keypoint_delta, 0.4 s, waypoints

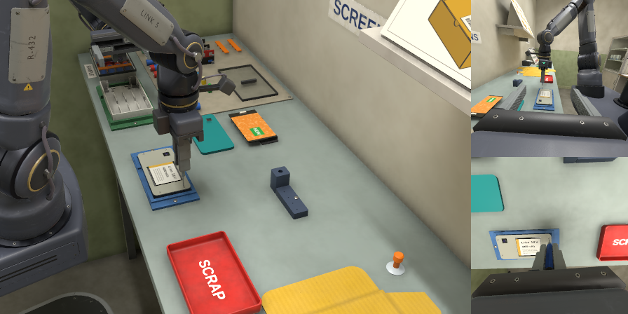R -93 561 780, 0 100 0, 41 0 -91, 12. L -237 477 1053, 37 0 -93, -93 0 -37, 94. Base. Camera 640, 1 58 82, 100 -1 0

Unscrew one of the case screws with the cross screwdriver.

R500500500523501490477501513 L500500500 B500500500
